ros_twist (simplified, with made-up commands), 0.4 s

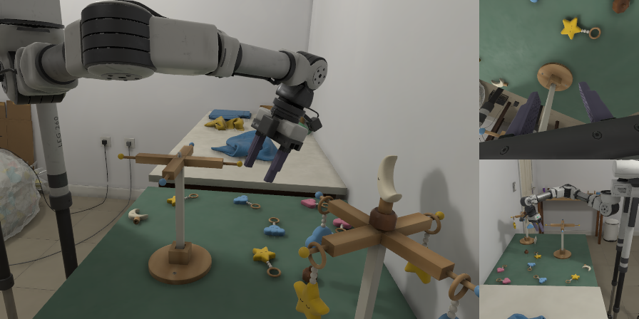R 713 76 226, -34 -12 -93, 77 -61 -20, 58. Base. Camera 815 -581 456, -21 93 -30, 97 23 5

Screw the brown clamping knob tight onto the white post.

twist: {linear: {x: 0.108, y: -0.013, z: -0.153}, angular: {x: 0.26, y: -0.10, z: 0.62}}
gripper: {position: 0.058}
cmd_vel: {linear: {x: 0.000, y: 0.000}, angular: {z: 0.000}}
